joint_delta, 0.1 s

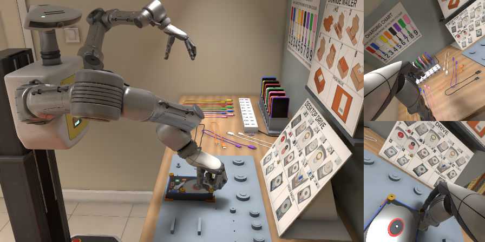R joints 97 65 -106 112 -126 55 -88, 602 -219 52, 3 0 -100, 99 -13 3, 1, tips 18 38 123, 19 62 124, 7 49 68, -11 46 60. L joints 60 119 -35 137 100 -65 47, 450 418 336, 0 0 -100, -100 0 0, 104, tips 9 10 133, 25 -112 135, 6 -113 135, -11 -113 131. Torso joints 642. Base. Camera 604 -1133 662, -9 92 -38, 100 9 -2

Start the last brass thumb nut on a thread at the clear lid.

R492410532449568730747499t501511496i502490495m500500500r500500500 L500498500500499499501500 B500500500
